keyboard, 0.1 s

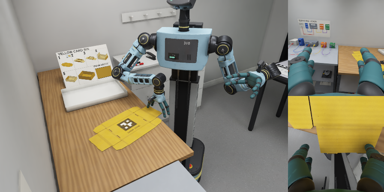R 61 746 1095, -3 100 2, -71 -4 70, 112, tips 19 -71 128, 19 75 126, -19 71 128, -19 -71 128. L 411 435 803, -86 7 -51, -51 -5 86, 112, tips 19 66 131, 19 -66 131, -19 -66 131, -19 66 131. Base. Camera 753, -2 50 86, 100 4 0

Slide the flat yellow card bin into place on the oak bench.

R> a1 r6 s1 x8 ring 0 1 0
